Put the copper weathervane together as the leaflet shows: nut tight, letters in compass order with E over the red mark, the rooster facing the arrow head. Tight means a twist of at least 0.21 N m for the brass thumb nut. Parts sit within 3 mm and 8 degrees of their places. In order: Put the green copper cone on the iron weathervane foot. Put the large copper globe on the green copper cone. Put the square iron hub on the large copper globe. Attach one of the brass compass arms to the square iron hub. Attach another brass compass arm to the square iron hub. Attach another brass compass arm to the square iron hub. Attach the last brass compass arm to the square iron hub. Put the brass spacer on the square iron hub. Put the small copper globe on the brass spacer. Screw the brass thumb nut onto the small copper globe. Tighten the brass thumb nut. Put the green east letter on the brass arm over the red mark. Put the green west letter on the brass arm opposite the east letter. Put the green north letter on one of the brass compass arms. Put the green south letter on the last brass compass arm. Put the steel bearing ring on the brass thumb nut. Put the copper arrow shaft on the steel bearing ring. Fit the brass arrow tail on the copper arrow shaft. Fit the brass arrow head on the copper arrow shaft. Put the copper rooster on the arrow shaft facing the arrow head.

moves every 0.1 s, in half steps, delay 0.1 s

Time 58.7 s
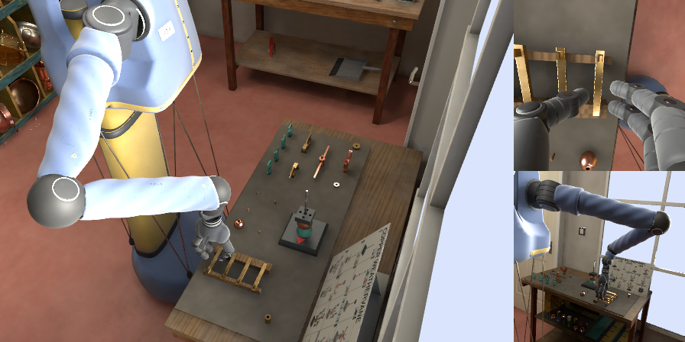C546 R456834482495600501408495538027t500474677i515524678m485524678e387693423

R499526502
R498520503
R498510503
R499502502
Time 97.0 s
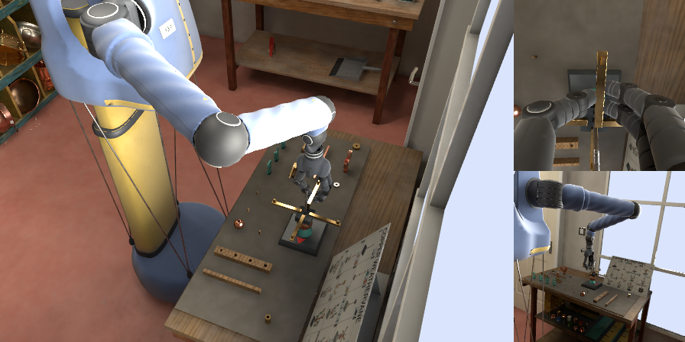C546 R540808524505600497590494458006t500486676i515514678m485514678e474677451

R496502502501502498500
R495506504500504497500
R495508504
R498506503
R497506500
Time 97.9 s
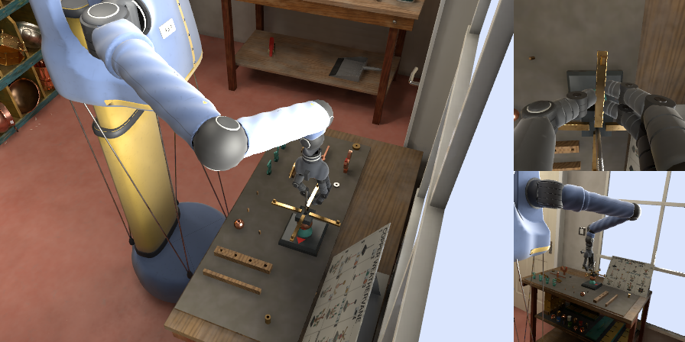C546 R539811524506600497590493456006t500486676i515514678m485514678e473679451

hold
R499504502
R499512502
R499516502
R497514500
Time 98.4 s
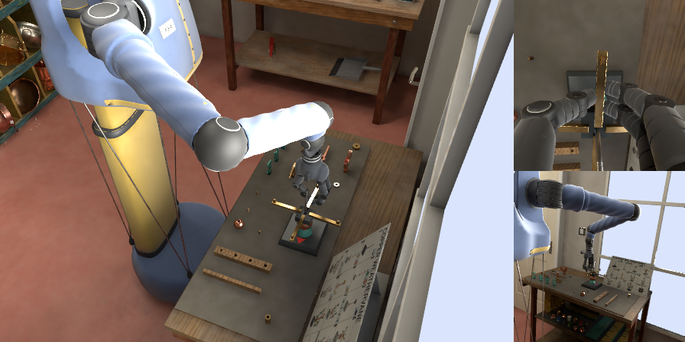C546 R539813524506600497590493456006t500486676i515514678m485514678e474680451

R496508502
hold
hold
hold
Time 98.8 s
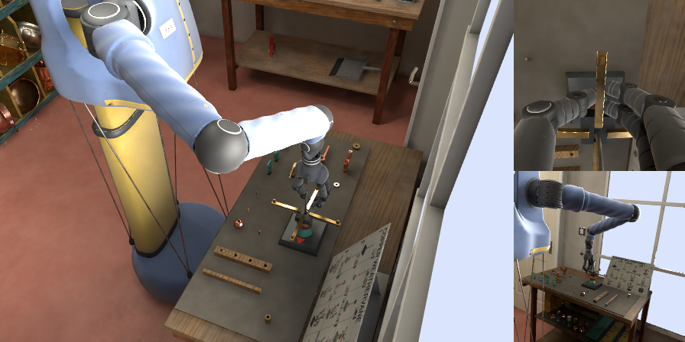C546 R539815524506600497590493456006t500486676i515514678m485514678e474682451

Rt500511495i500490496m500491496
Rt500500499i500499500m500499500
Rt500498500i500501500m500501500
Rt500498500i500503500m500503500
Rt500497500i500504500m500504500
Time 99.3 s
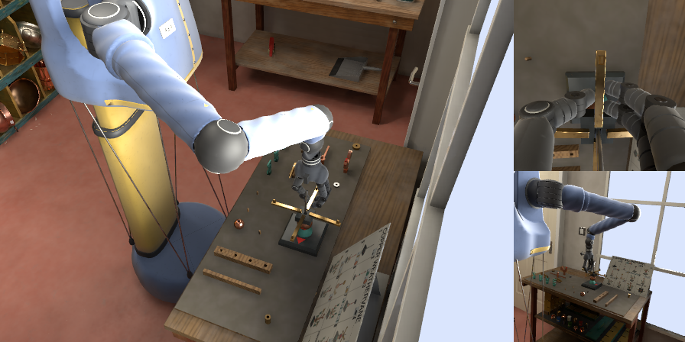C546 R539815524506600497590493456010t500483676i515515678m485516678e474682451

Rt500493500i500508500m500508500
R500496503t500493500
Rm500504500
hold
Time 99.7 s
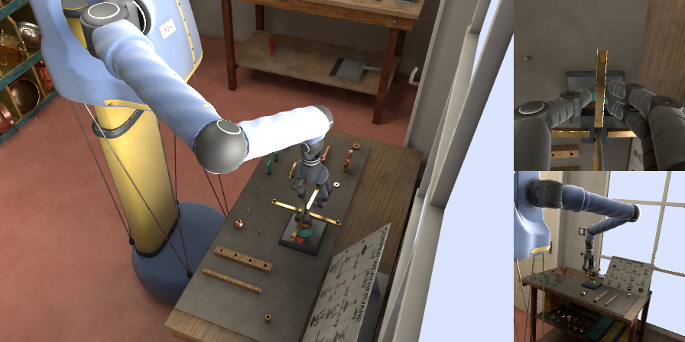C546 R539815524506600497590493456023t500477676i515522678m485523678e474682451

hold
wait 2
R499472502t500495500i500504500m500504500
R499444502
R497416500e486452488
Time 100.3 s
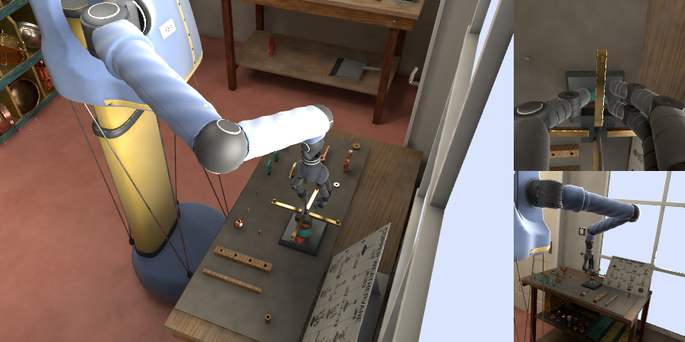C546 R539814524506600497590493456026t500475676i515524678m485524678e473681451

R494400498500496500500m500502500
R493390485500486500500e469436481
R485396470500474503500e455436473
R473420442499456504500e435448464
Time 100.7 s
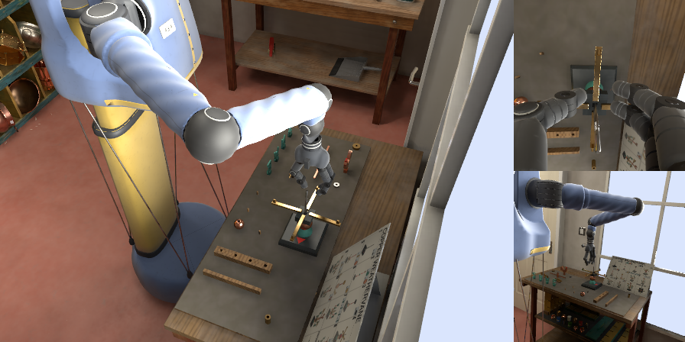C546 R538794522508600497591492460034t500471676i515527678m485527678e469669447

R464452419498438506500e424458462
R458492407498428506500e423472463
R459516408499428504500e426490466
R460538411499430504500e431512466
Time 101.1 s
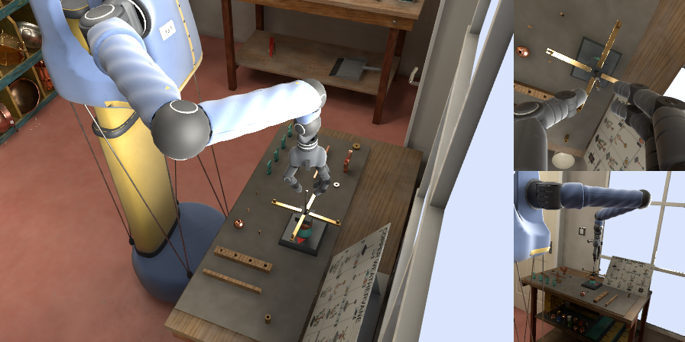C546 R532783506506600499600494501034t500471676i515527678m485528678e454659439

R460552414499430504500e434524468
R460554414499430502500e440524475
R459556412499432502500e437522475
R460554414500432500500e443522480
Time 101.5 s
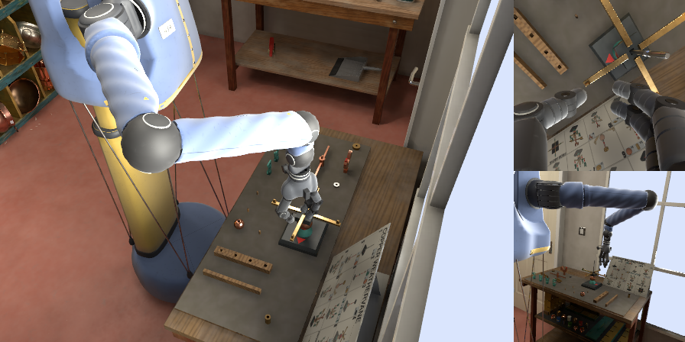C546 R524794487503600501586497551034t500471676i515527678m485528678e440662432

R460554414502432501500e453518484
R460554414502432501500
R460556414500432500500
R460556414501430498500
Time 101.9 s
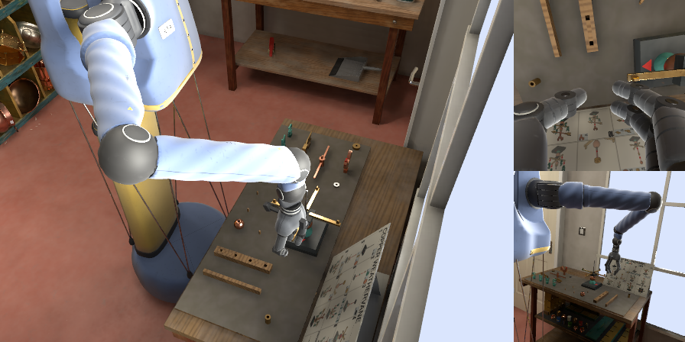C546 R516806467500600503551497586034t500471676i515527678m485528678e429665428

R460554414501430498500
R460554414501432498500e469534493
R462554415501432498500e467546491
R463552418503434500500
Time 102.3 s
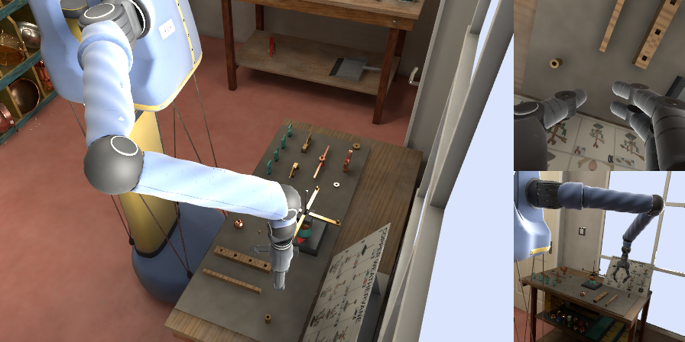C546 R508819448499600504502496600034t500471676i515527678m485528678e422670426

R465546424502440497500e465556495
R472536439501452498500e468552497
R475528456501464498500e488532499
R491512479500480497500
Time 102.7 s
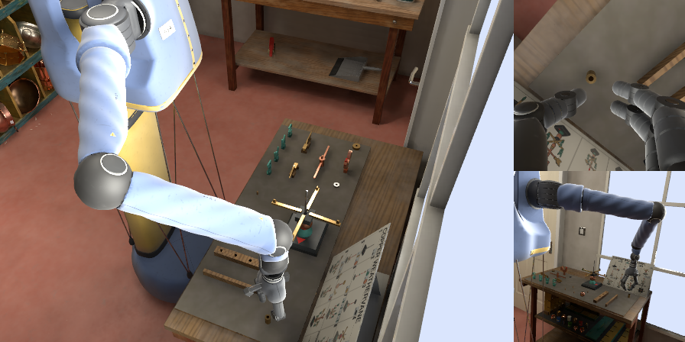C546 R501830431497600506460493591034t500471676i515527678m485528678e415680425

R495502497
hold
hold
R499510502
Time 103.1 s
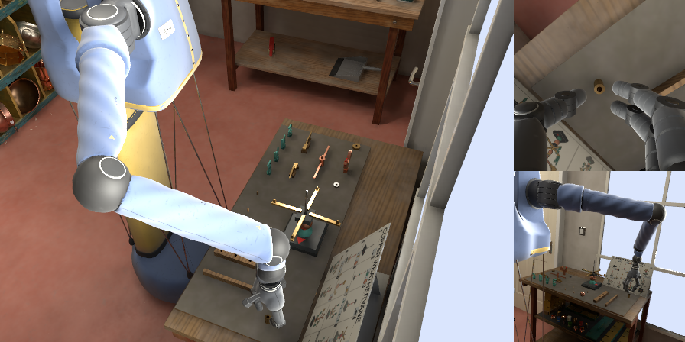C546 R500832428497600506452494587034t500471676i515527678m485528678e414681425

R499524502498500499500
R499530502
R499528502
R498524503
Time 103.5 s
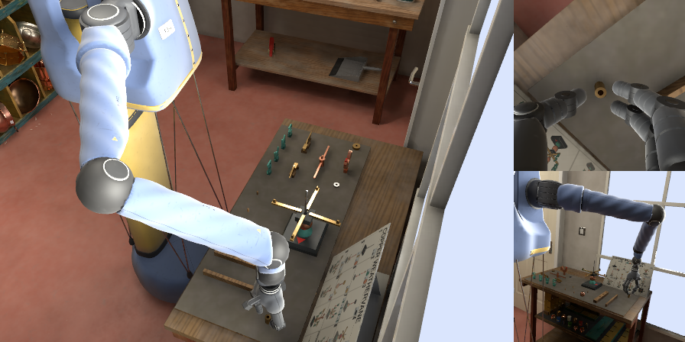C546 R500836428498600505452494588034t500471676i515527678m485528678e416683425

R499518504
R500510503
R499502502
hold
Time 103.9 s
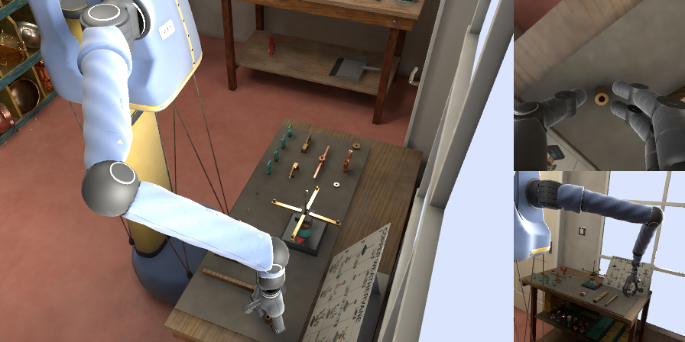C546 R500841428498600505452494588034t500471676i515527678m485528678e417686426

R498496503t500503500i500495499m500496500
Rt500504500i500494499m500495500
Rt500504500i500494500
Rt500504500i500496500m500495500
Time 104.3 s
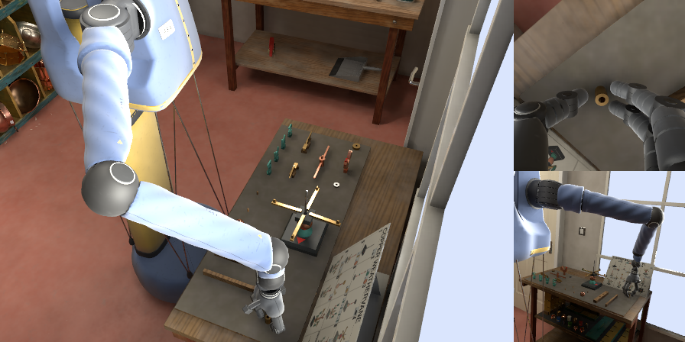C546 R500841428498600505452495588028t500474676i515523678m485524678e417686426

Rt500504500i500496500m500495500
Rt500504500i500495500m500495500
Rt500504500m500495500
Rt500504500i500496500m500495500
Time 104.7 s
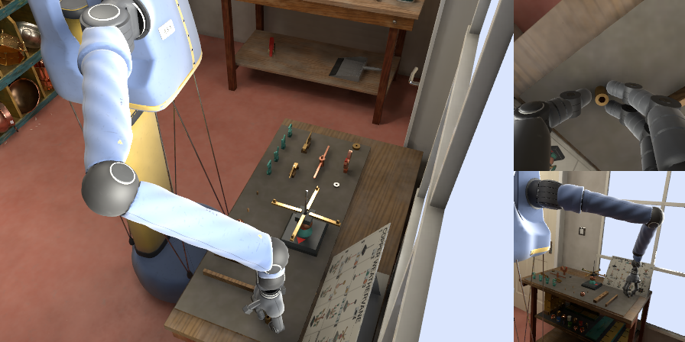C546 R500841428498600505452495588018t500478676i515518678m485519678e417686426

Rt500504500i500495500m500495500
Rt500504500i500495500m500495500
Rt500504500i500495500m500495500
Rt500504500i500498500m500495500
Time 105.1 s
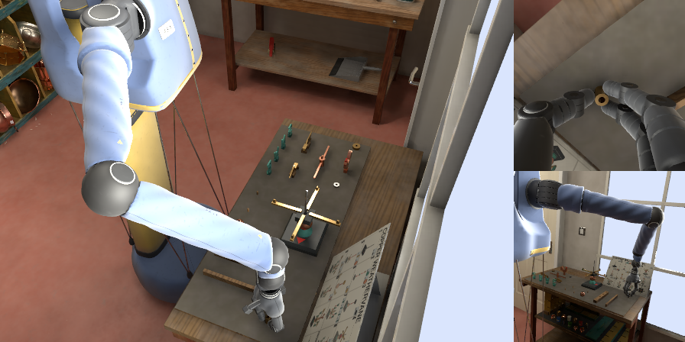C546 R500841428498600505452495588008t500483676i515514678m485513678e417686426

Rt500499500i500501500m500495500
Rt500502499i500497499m500499499
Rt500505498i500495498m500497498
Ri500494498
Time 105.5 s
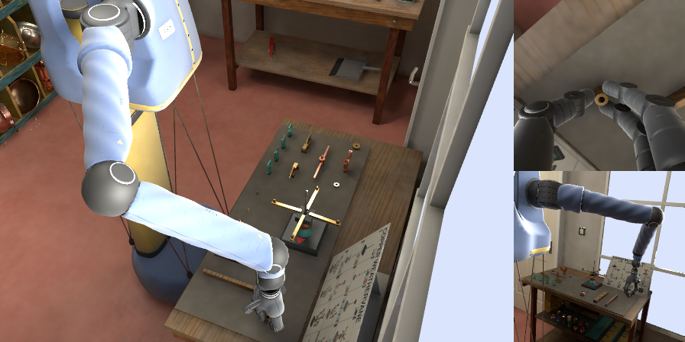C546 R500841428498600505452495588007t500483676i515513678m485511678e417686426

hold
Rt500505498
hold
hold
R499474502
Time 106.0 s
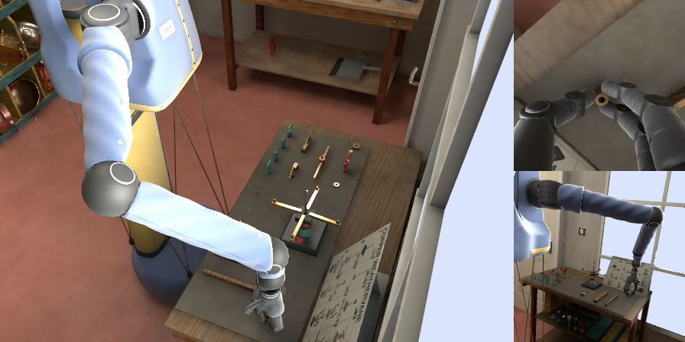C546 R500841428498600505452495588005t500484676i515512678m485511678e417686426

R499450504
R505432518e491474496
R512426535e497472498
R525426559t500505498m500496498e507476500
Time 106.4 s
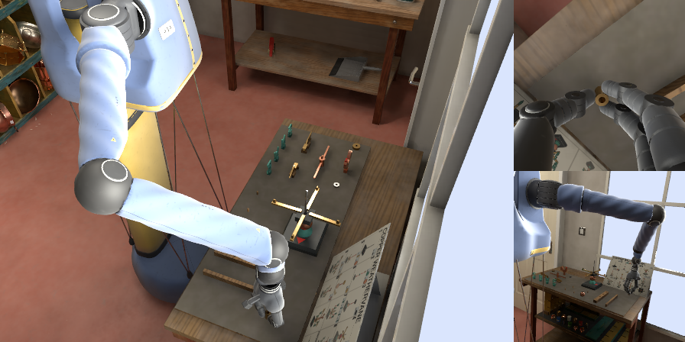C546 R501833429498600505452495588005t500484676i515512678m485511678e414682425

R531430578t500506498i500494498m500495498e518478503
R535430586t500507497e529478503
R535430586e534476504
R532432586
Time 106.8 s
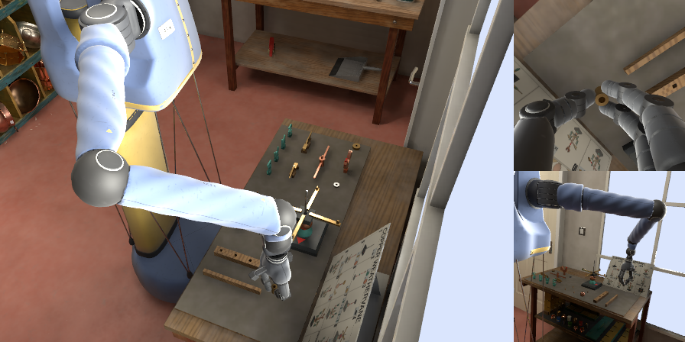C546 R506818443499600505452495588005t500484676i515512678m485511678e416676425

R532430586
R534430587
R535430586
R534432587e551472514
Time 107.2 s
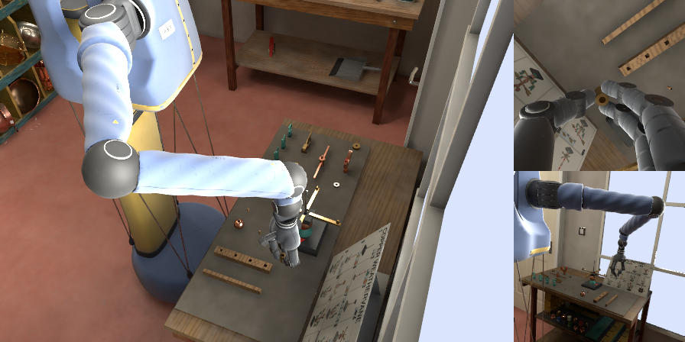C546 R513804461499600505452495588004t500484676i515512678m485511678e422671426

R532432586
R535430586
R532432586
R534430587
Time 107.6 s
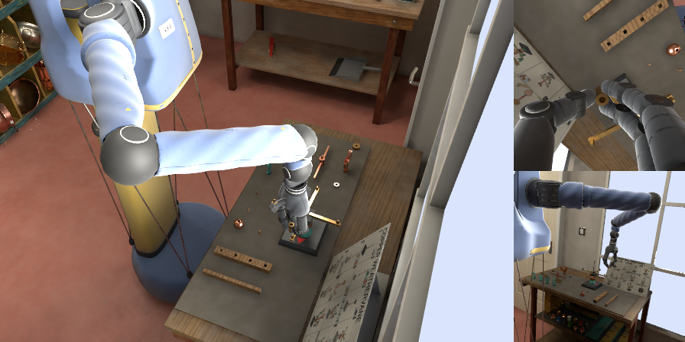C546 R520790480498600505452495588004t500484676i515512678m485511678e432665429

R533432585t500506498e559464524
R532432586e565436533
R533434585t500505498m500496499e564434538
R529450577i500495498m500497499
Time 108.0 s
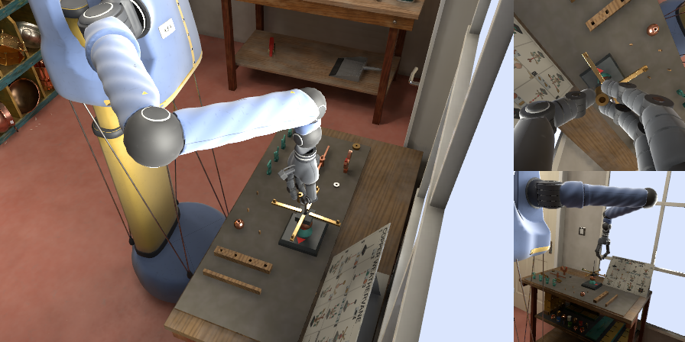C546 R526778496498600505452495588004t500484676i515512678m485511678e445656435

R524474563
R514506536m500496498
R502530514
R497526500t500506498
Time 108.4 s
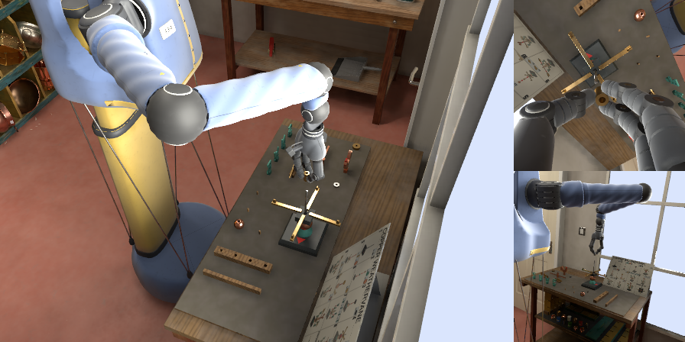C546 R532770511498600505452495588005t500484676i515512678m485511678e455651441

R497508500
Rt500505498m500497499
hold
hold
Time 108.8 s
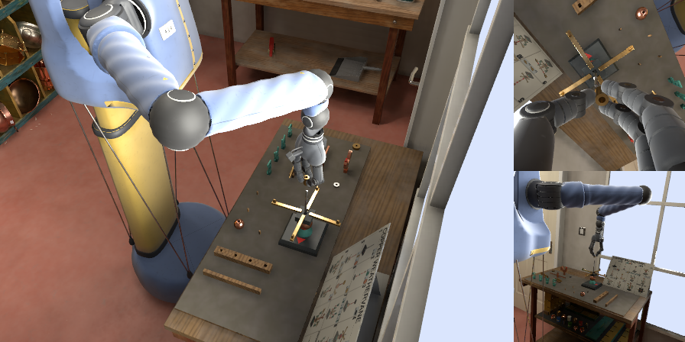C546 R532774511498600506452494588005t500484676i515512678m485511678e456653441

Ri500496498
R499504502
R500514500499500502500
R501522498
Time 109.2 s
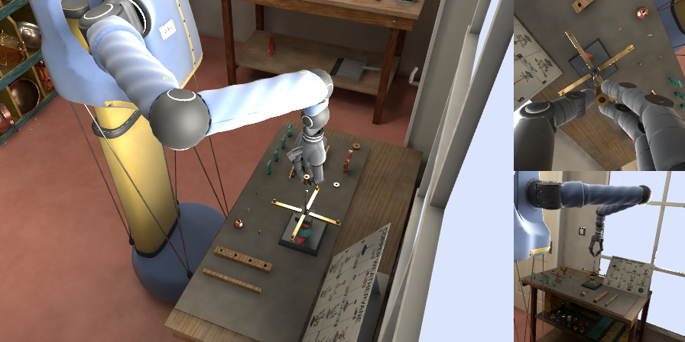C546 R532775511498600505452494588005t500484676i515512678m485511678e456653441

R504524498499500502500
R501520498
R500514500e504508501
R499510502e507504505
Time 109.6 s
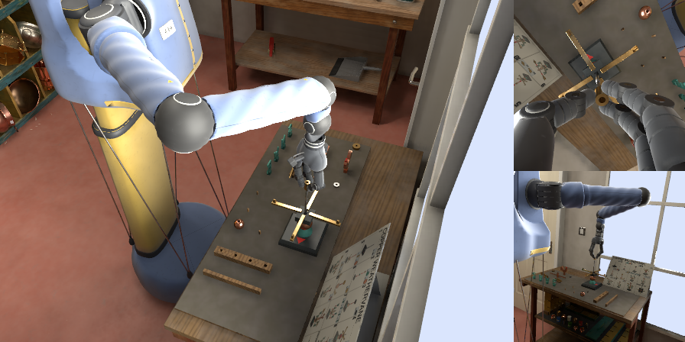C546 R533780510497600505452494588005t500484676i515512678m485511678e458656442

R499506504
R499506504500500500500
R499506502
R498506503
